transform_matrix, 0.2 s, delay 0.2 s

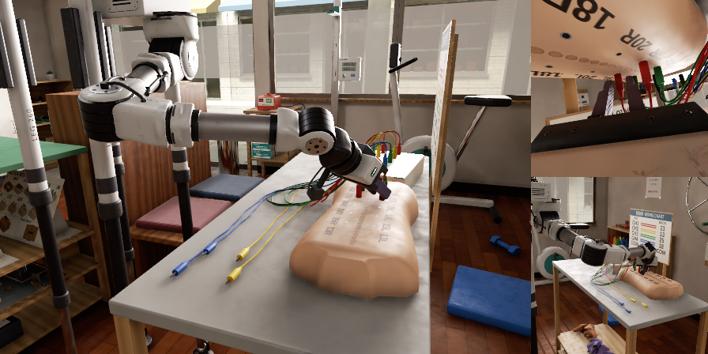R 774 -85 865, 44 63 -64, -82 58 1, 22. Base. Camera 847 -860 1130, -37 88 -30, 92 38 -3
matrix: -0.374 -0.816 0.440 0.774 -0.517 0.577 0.632 -0.085 -0.770 0.009 -0.639 0.865; gripper: 0.022
base: 0.000 0.000 0.000

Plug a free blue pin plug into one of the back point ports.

matrix: -0.383 -0.861 0.335 0.716 -0.731 0.504 0.459 -0.142 -0.564 -0.069 -0.823 0.906
